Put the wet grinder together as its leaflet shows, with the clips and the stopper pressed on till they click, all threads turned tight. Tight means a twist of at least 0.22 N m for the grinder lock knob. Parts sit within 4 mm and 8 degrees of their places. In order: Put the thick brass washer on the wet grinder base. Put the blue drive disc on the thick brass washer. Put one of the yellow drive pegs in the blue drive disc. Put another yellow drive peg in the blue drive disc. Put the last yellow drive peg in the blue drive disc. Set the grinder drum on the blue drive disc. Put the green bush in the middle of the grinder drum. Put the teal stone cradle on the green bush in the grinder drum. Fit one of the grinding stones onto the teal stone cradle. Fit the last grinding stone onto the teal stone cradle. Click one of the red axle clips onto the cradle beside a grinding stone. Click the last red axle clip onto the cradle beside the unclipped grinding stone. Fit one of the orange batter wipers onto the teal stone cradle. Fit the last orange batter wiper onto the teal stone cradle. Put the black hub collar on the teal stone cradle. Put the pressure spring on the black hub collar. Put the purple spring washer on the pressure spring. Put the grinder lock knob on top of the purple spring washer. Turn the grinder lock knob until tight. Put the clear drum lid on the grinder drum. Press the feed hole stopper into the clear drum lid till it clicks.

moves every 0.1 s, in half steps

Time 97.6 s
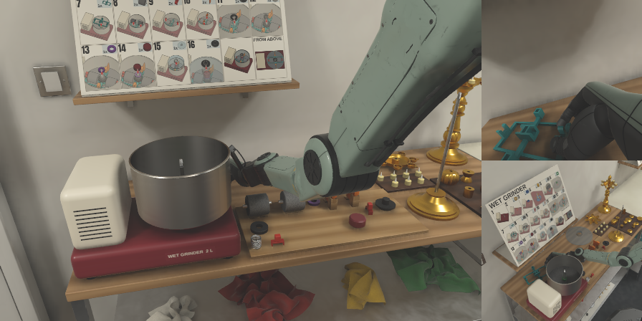C525 R469628489418557505507502600007t520537648i522575650m508552579r486550570e537560382

R564498510500488488500m500501497r500501497
R578496514500488481500
R582496514498488476500
R583494513500488472500m500501499r500501499
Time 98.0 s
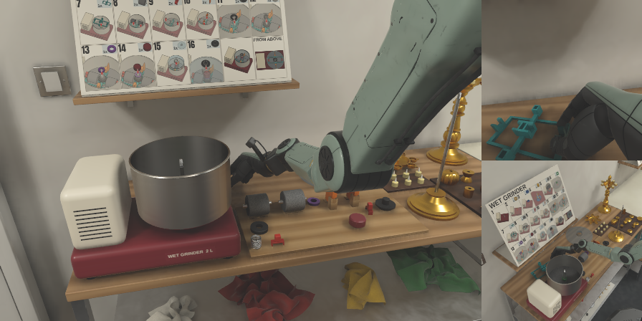C525 R487628492428569498498502600007t520537648i522575650m508553576r486551568e544560384

R583494513500488472500
R582498514502488473500
R581496516502488473500
R583496513502488473500
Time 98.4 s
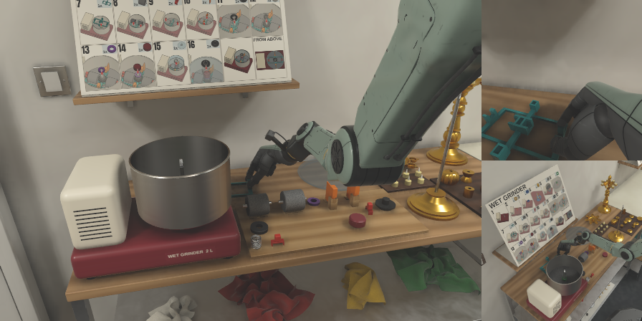C525 R506627495444582493489501599008t520537648i522575650m508554576r486551567e549559386

R582496512503488472500
R581496513503488472500
R581498513505488473500
R580498511505488473500
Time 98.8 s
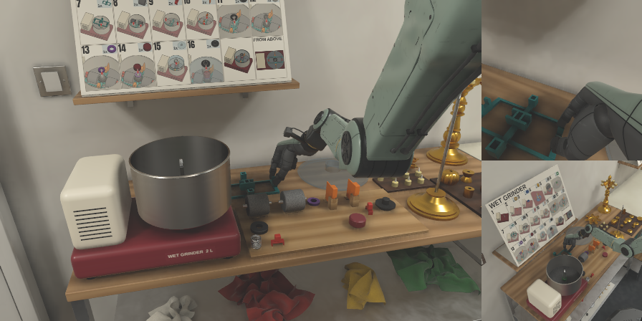C525 R525627497463592492481501598008t520537648i522574650m508554576r486551567e554557389

R573498511503490476500
R559498510502492480500
R539500505504494486500
R516500500
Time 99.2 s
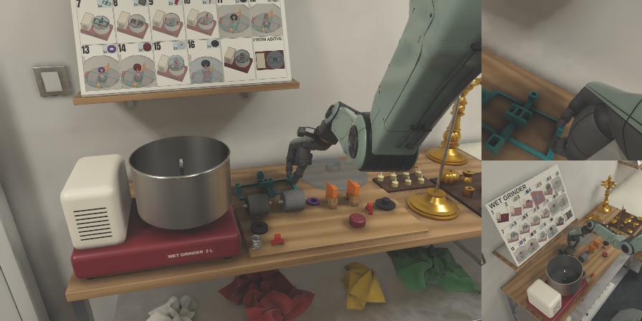C525 R537627499475596492475501597008t519537648i522574650m508554576r486551567e557555391

R503500499
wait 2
Rt502509498i501492498
Rt501500500i500499500
Rt500499500i500501500
hold
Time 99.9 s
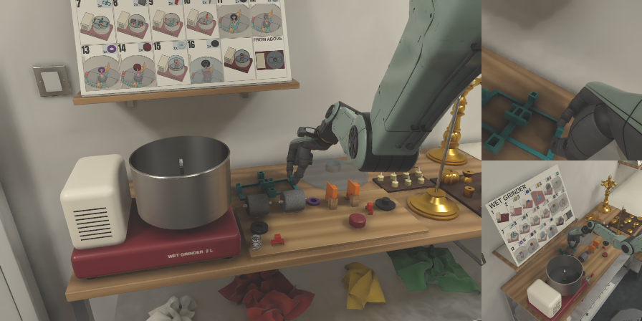C525 R537627499475597492475501597011t520535649i522576650m508554576r486551567e558555391

Rt500500499i500501500
Rt500499500i500501500
Rt500495500i499505500m500500501r500500501
Rt500493500i499507499m500499506r500498506
Rt500495500m500498509r500499506
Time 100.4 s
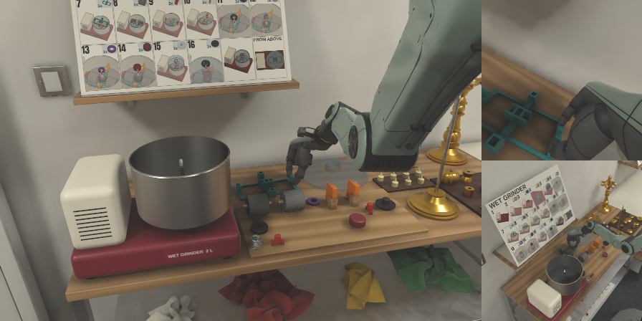C525 R537627499475597492476501597019t519530648i521582650m508553580r486550571e557555391

Ri499503500m500498509r500499506
Rm500500507r500499506
Rm500500503r500499505
R500488500m500500503r500499504
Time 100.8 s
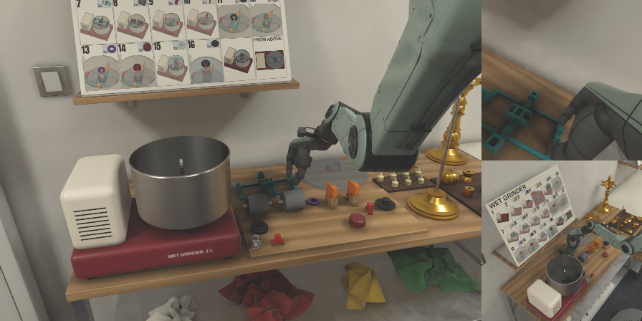C525 R537627499475597492475501597020t519528648i520584650m508552588r487549578e557555391

R500468500m500500502
R488462500
R473472498500502500500
R453484497500506500500t500498500i499502500
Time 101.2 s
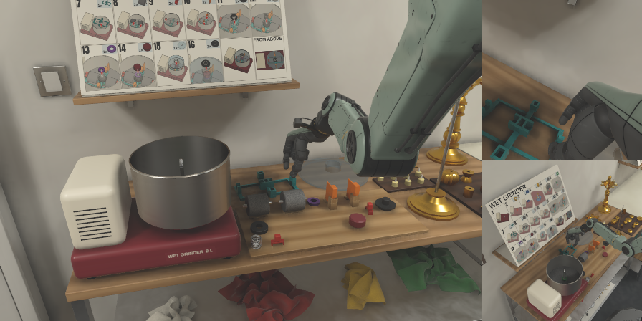C525 R533620499475597493477501597020t519528648i520584650m508552589r487548579e556556390

R429490497500508500500
R425494497500508500500
R440498495500506500500
R464498497
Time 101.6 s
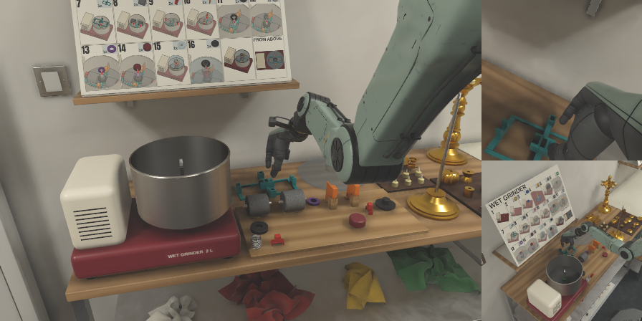C525 R519619498475597494482501598023t519527648i519586650m508552589r487548579e550558387

R487498499
R499498502502500501500
R500500500
hold
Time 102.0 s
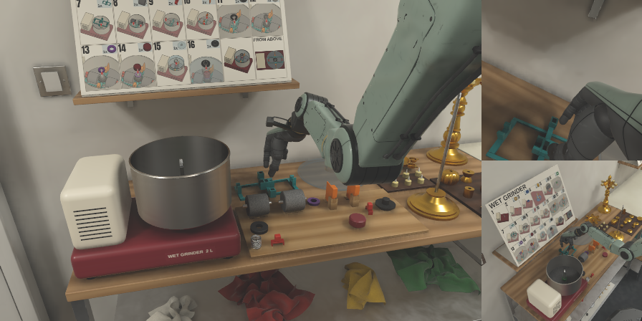C525 R518619498474597495482500598023t519527648i519586650m508552589r487548579e549558387

R495504492500498500500
R491512480500492500500
R490522478500490500500
R491528483
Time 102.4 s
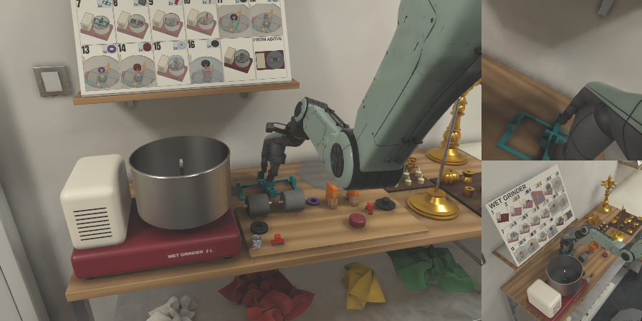C525 R516622495475597494477500597023t519527648i519586650m508552589r487548579e549560385

R496528491500498500500
R500526496
R500516500
R500506500
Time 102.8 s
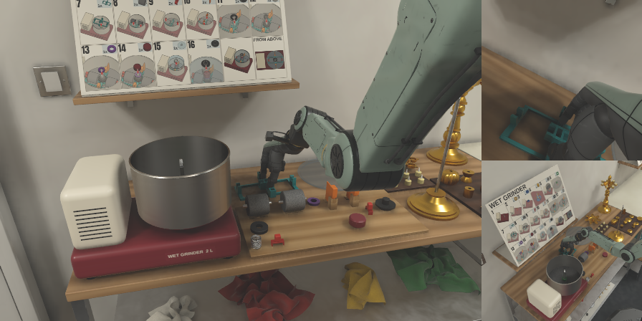C525 R516627494475597494477500597023t519527648i519586650m508552589r487548579e549560384

R500500500
Rt500502500i500498500
Rt500505500i501494500
hold
Rt500504500i501494500
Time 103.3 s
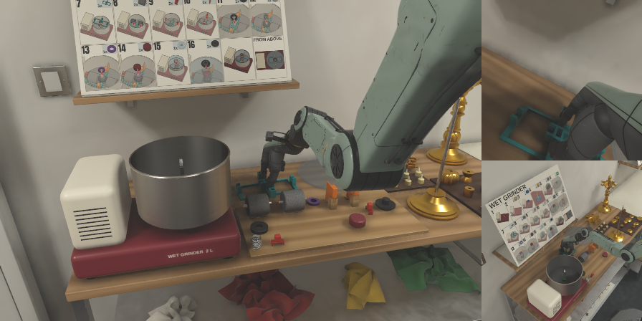C525 R516627494475597494477500597016t519531648i520581650m508552589r487548579e549560384

Rt500503500i500495500
Rt500503500i500495500
Rt500503500i500495500
Rt500504500i501494500
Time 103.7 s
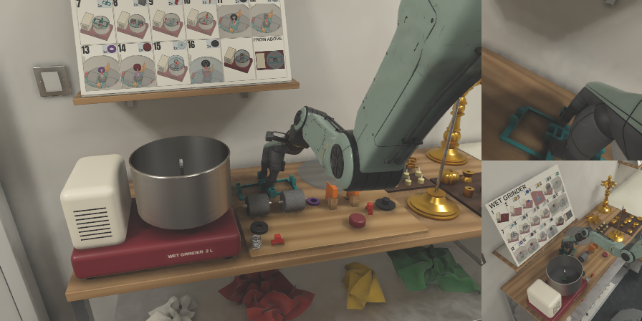C525 R516627494475597494477500597011t519534649i521575651m508552589r487548579e549560384

Rt500501500i500498500
Rt500506498i501493497m500500499r500500499
Rt501513496i502487495m500500496r500500496
Rt502518495i503483494
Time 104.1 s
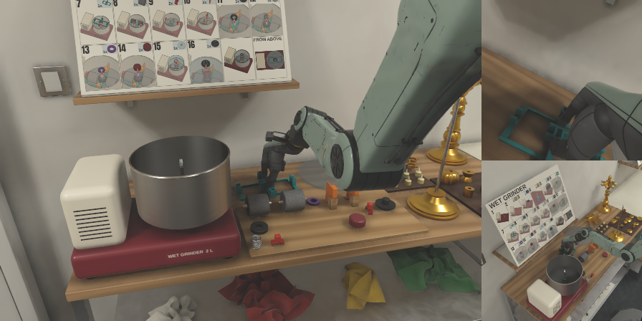C525 R516627494475597494477500597009t519535648i521573650m508552587r487548577e549560384

Rm500500496r500500496
Rm500500496r500500497
Rm500500496r500500497
Rm500500496r500501497
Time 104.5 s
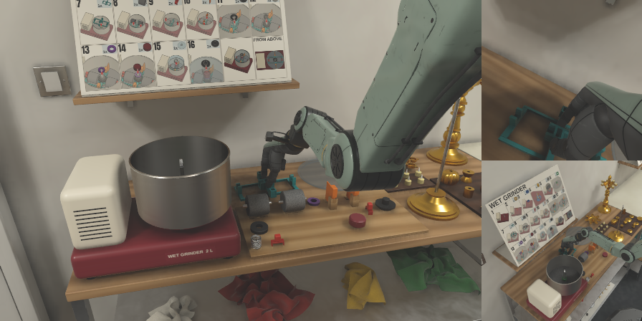C525 R516627494475597494477500597008t520535648i521573650m508552582r487549573e549560384

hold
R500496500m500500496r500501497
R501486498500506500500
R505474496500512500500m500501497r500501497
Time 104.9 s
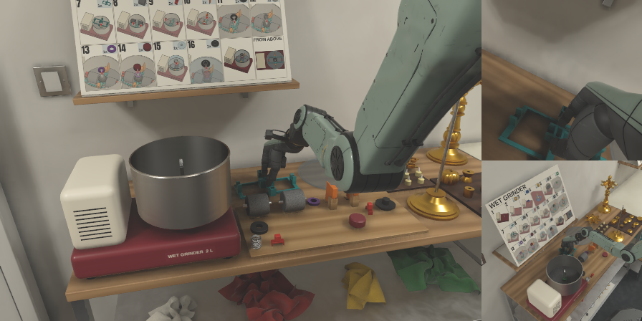C525 R516625494475597494480500598009t520535648i521573650m509552578r487550569e549560384

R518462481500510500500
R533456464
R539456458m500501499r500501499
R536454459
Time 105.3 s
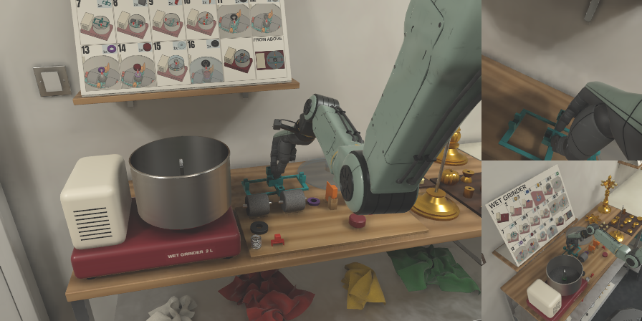C525 R523615486474597496483500599000t521546646i523562646m509554576r486551568e551565375

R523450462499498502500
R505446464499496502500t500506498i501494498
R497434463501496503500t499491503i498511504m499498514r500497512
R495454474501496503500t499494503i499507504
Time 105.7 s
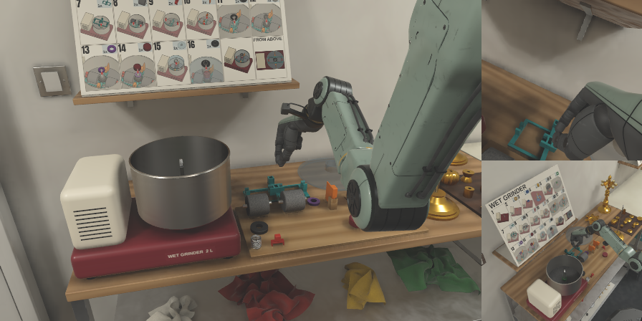C525 R525602479473596497482498598000t520543647i522566648m508552584r487549574e552568368

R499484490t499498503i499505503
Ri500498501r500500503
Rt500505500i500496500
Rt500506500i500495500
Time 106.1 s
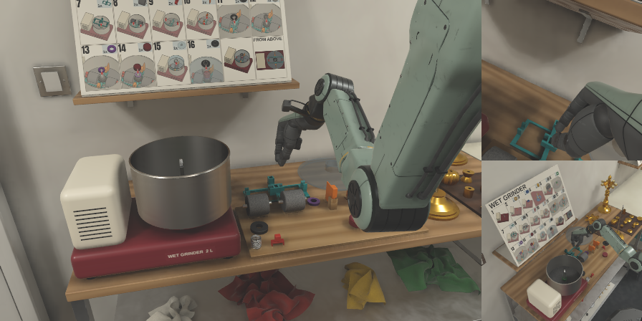C525 R525602478473596496481499598000t520545649i522566650m508552590r487548579e552568368

Rt500505500i501495500
Rt499500500i500499500
R501510505t500495500i499506500
R502526515t500491500i498513501
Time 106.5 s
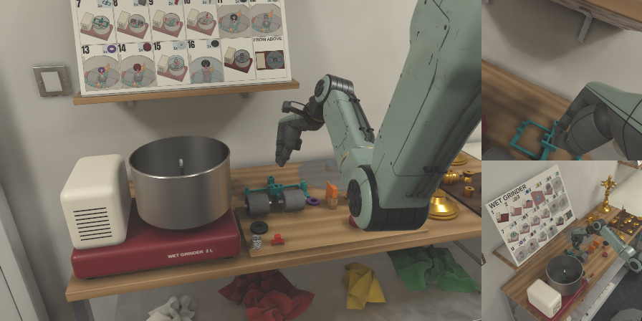C525 R525603479473596496481499598000t519544649i522563651m508552590r487548580e552568368

R501538522498502499500t500490500i498516500
R501542526499502497500t500489500i497519500
R501542526t500489500i499513498
R502542524499500497500t500491500i499509499
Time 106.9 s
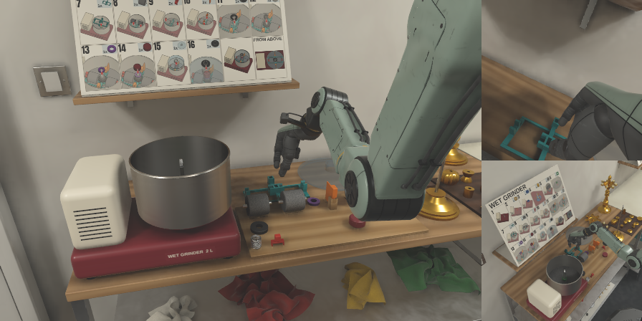C525 R525613485474596495481500598018t519531649i520583651m508552590r487548580e552566372

R503538523
R502530520
R501520510
hold
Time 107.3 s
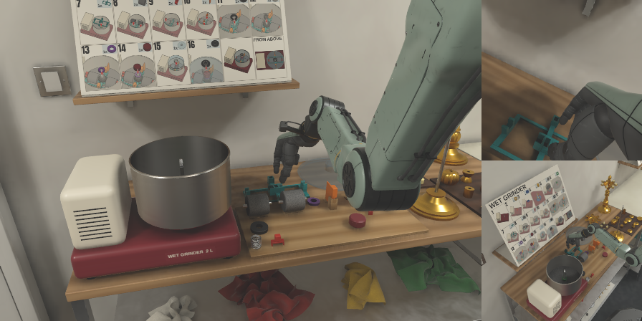C525 R525619488474597495481501598023t519527649i520585650m508552590r487548580e552564376

hold
R500498500500502500500
hold
R498502496
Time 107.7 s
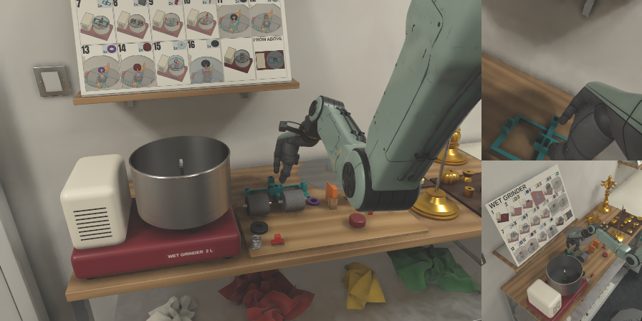C525 R525619488474597495482500598023t519527649i520585650m508552590r487548580e552564376

R491512488
R486520480
R489526484
R493528491
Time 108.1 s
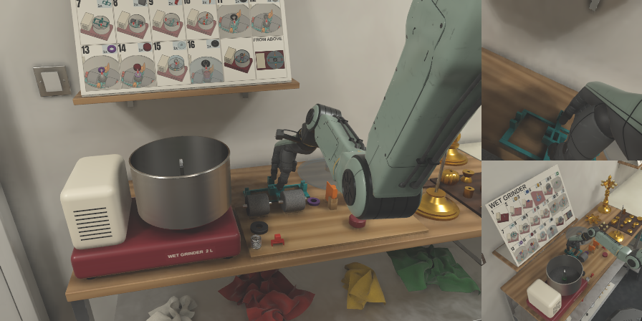C525 R523623485474597495482501598023t519527649i520585650m508552590r487548580e551566373

R497526498
R500520500
R500510500
hold
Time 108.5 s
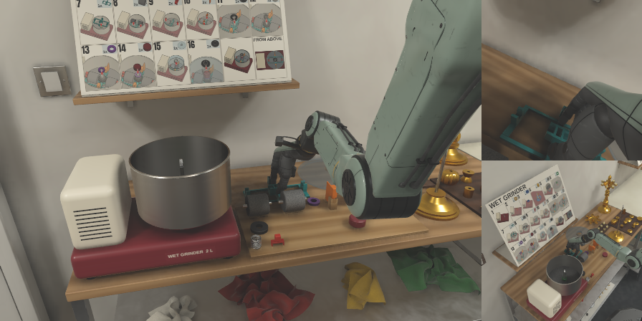C525 R523627485474596495482501598023t519527649i520585650m508552590r487548580e551566373

hold
Rt500505500i500496500
Rt500507500i500493500
Rt500507500
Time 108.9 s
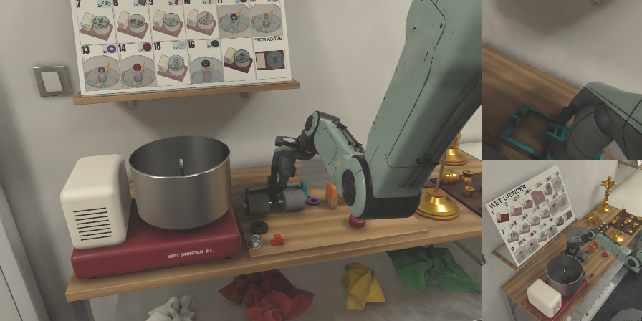C525 R523627485474597495482501598015t519532649i520581651m508552590r487548580e551566373

Rt500506500i501493500
Rt500505500i501493500
Rt500505500i501493500
Rt500503499i500496499
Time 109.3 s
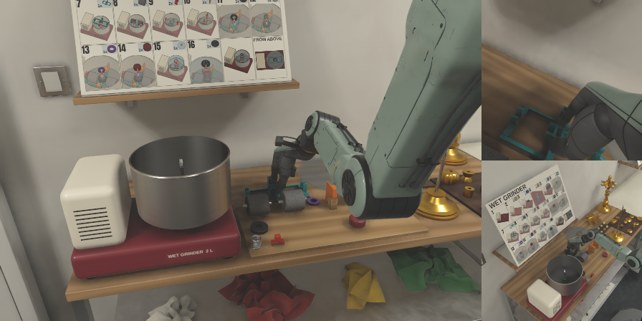C525 R523627485474597495482500598009t519535650i521576651m508552590r487548580e551566373

Rt501509497i501490497m500500498r500500498
Rt502516495i503484495m500500496r500500496
Rt502519494i503482494
Rt502520494i503481493m500500496r500500496
Ri503481494m500500496r500500497
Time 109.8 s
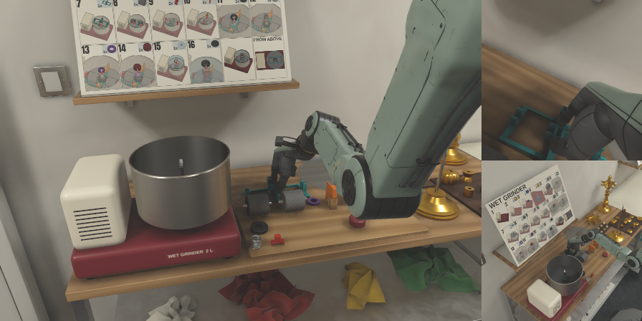C525 R523627485474597495482500598008t519536649i521574650m508552586r487548575e551566373

Rt502519495r500500497
Rm500500496r500501497
hold
R500492500m500500496r500501497
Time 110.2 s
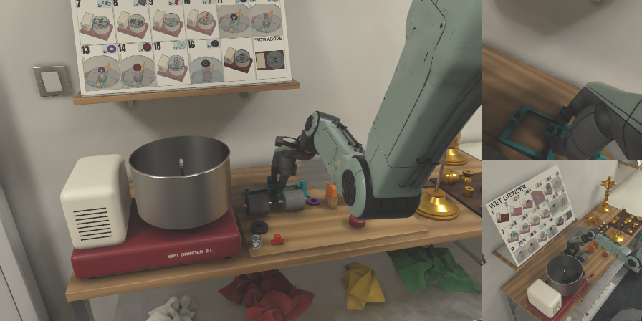C525 R523627485474597495482500598008t519537649i522575651m508553581r487549571e551566373

R500474504
R499452509m500500497r500501497
R499430506
R499418495t503519494m500501498r500502499
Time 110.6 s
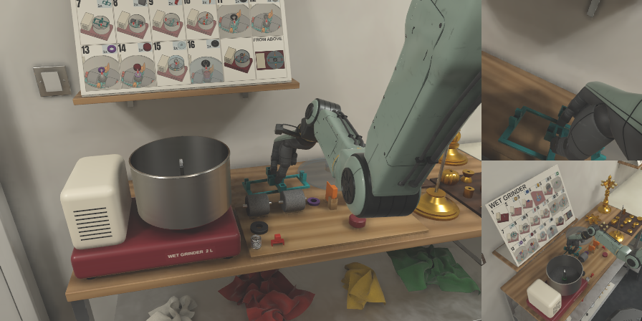C525 R523617486474597495482500598008t519537649i522575651m508553577r487550568e551566374

R498414476
R498414457501500503500
R497414447501500505500
R495416441499498506500
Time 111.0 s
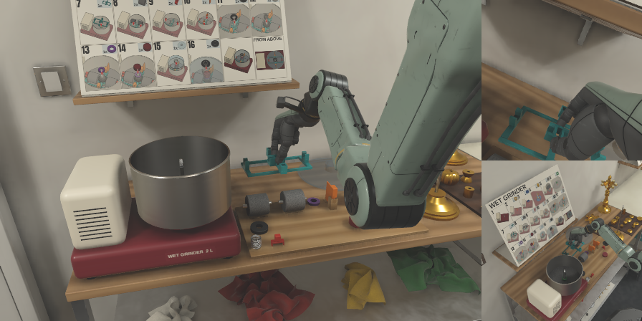C525 R522598478473596497483498598008t519537649i522575651m508554576r487552568e551568368

R496416440499498506500
R495416441500498504500
R494416440500498504500
R488418442499496506500
